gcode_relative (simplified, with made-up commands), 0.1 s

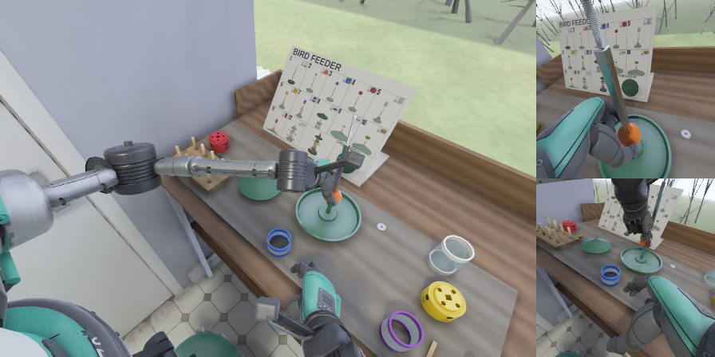R 341 -71 1019, -12 45 -88, 97 26 0, 85, tips 15 -3 124, 24 96 126, 6 97 125, -10 40 66, -22 39 60. L 583 -4 1053, 25 -37 -90, -81 -58 2, 24, tips 16 -21 124, 15 -74 125, 6 -45 63, -10 -43 56, -22 -42 51. Base. Camera 200 -159 1538, 48 47 -74, 69 -73 -1

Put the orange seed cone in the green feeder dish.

T1 G91 G1 X0.0 Y0.0 Z0.0 A0.0 B0.0 C0.0 S85.0
T2 G91 G1 X-0.1 Y-0.1 Z-17.6 A0.0 B0.0 C0.0 S9.2
